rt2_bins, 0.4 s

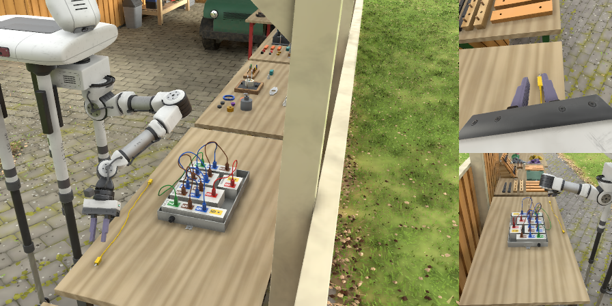R 494 -505 87, 16 -68 -72, -98 -21 -1, 26. Base. Camera 1195 -1470 1026, -24 84 -48, 96 28 2

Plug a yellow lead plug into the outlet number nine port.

0 126 118 98 107 124 122 196 128 128 128
